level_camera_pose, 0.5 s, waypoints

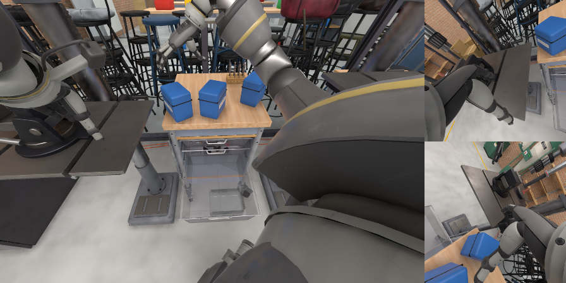R -90 170 483, -4 98 18, -92 4 -39, 81, tips 13 -31 89, 18 110 90, 3 111 91, -11 111 87, -25 104 72. L -245 185 218, 3 100 8, 70 4 -71, 81, tips 13 10 103, 18 -89 104, 3 -90 105, -11 -90 102, -24 -88 86. Head -48 47. Camera 1259, 0 73 68, 100 0 0
R477543371496598518408504461081t500500500i500500500m500500500r500500500l500500500 L439546305503600508570504429081t500500500i500500500m500500500r500500500l500500500 E500500

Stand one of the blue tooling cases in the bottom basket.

R467559388489598519424504435081i500501500l500502498 L438546304503600509570504429081 E500501
